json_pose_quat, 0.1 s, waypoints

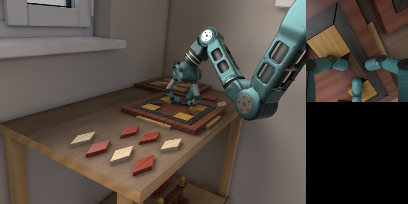R 476 31 17, 9 -13 -99, -51 -86 7, 36, tips 0 -27 136, 22 13 136, -23 13 136. Base. Camera -275 598 308, 83 -47 -30, -47 -88 8
{"arm": {"position": [0.476, 0.031, 0.017], "rotation": [0.052, 0.962, -0.260, 0.060], "gripper": 0.036, "thumb": [0.000, -0.027, 0.136], "index": [0.022, 0.013, 0.136], "middle": [-0.023, 0.013, 0.136]}, "base": [0.000, 0.000, 0.000]}

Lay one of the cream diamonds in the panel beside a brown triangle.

{"arm": {"position": [0.475, 0.032, 0.021], "rotation": [0.053, 0.962, -0.260, 0.060], "gripper": 0.035, "index": [0.022, 0.012, 0.136], "middle": [-0.022, 0.012, 0.136]}}
